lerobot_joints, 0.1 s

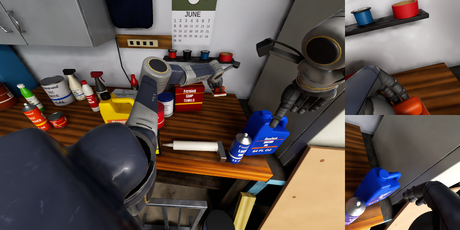R joints -6 113 -74 68 69 -102 69, 502 96 1329, 0 0 -100, 100 0 0, 96, tips 15 -12 123, 21 106 124, 4 106 125, -13 107 122, -28 104 102. L joints 42 103 -114 46 83 -39 79, 751 447 1176, 43 -18 -89, -59 -80 -12, 19, tips 16 -27 124, 21 -62 125, 4 -60 125, -12 -58 122, -28 -58 109. Torso joints 696. Camera 88 69 1567, 47 60 -65, 79 -62 0
{"right_j1.pos": -6.0, "right_j2.pos": 113.0, "right_j3.pos": -74.0, "right_j4.pos": 68.3, "right_j5.pos": 69.4, "right_j6.pos": -102.4, "right_j7.pos": 69.3, "right_grip.pos": 100, "right_thumb_x.pos": 14.9, "right_thumb_y.pos": -12.0, "right_thumb_z.pos": 123.1, "right_index_x.pos": 21.1, "right_index_y.pos": 105.6, "right_index_z.pos": 124.2, "right_middle_x.pos": 3.9, "right_middle_y.pos": 106.3, "right_middle_z.pos": 125.3, "right_ring_x.pos": -12.6, "right_ring_y.pos": 106.7, "right_ring_z.pos": 121.6, "right_little_x.pos": -28.2, "right_little_y.pos": 104.3, "right_little_z.pos": 102.2, "left_j1.pos": 41.7, "left_j2.pos": 102.5, "left_j3.pos": -113.7, "left_j4.pos": 45.9, "left_j5.pos": 83.3, "left_j6.pos": -39.4, "left_j7.pos": 78.6, "left_grip.pos": 20, "left_thumb_x.pos": 15.6, "left_thumb_y.pos": -26.9, "left_thumb_z.pos": 124.1, "left_index_x.pos": 20.6, "left_index_y.pos": -62.1, "left_index_z.pos": 125.0, "left_middle_x.pos": 3.7, "left_middle_y.pos": -60.2, "left_middle_z.pos": 125.0, "left_ring_x.pos": -12.5, "left_ring_y.pos": -57.7, "left_ring_z.pos": 122.0, "left_little_x.pos": -27.9, "left_little_y.pos": -57.8, "left_little_z.pos": 109.5, "t1.pos": 696.4}

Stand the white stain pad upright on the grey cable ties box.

{"right_j1.pos": -6.1, "right_j2.pos": 113.1, "right_j3.pos": -74.0, "right_j4.pos": 68.1, "right_j5.pos": 69.5, "right_j6.pos": -102.5, "right_j7.pos": 69.2, "right_grip.pos": 100, "right_thumb_x.pos": 14.9, "right_thumb_y.pos": -12.0, "right_thumb_z.pos": 123.1, "right_index_x.pos": 21.1, "right_index_y.pos": 105.6, "right_index_z.pos": 124.2, "right_middle_x.pos": 3.9, "right_middle_y.pos": 106.3, "right_middle_z.pos": 125.3, "right_ring_x.pos": -12.6, "right_ring_y.pos": 106.7, "right_ring_z.pos": 121.6, "right_little_x.pos": -28.2, "right_little_y.pos": 104.3, "right_little_z.pos": 102.2, "left_j1.pos": 43.9, "left_j2.pos": 102.4, "left_j3.pos": -106.3, "left_j4.pos": 42.6, "left_j5.pos": 78.7, "left_j6.pos": -45.7, "left_j7.pos": 77.6, "left_grip.pos": 4, "left_thumb_x.pos": 14.8, "left_thumb_y.pos": -42.9, "left_thumb_z.pos": 120.0, "left_index_x.pos": 20.2, "left_index_y.pos": -54.0, "left_index_z.pos": 122.3, "left_middle_x.pos": 4.1, "left_middle_y.pos": -56.6, "left_middle_z.pos": 122.9, "left_ring_x.pos": -11.9, "left_ring_y.pos": -54.7, "left_ring_z.pos": 121.0, "left_little_x.pos": -27.9, "left_little_y.pos": -57.8, "left_little_z.pos": 109.5, "t1.pos": 695.5}
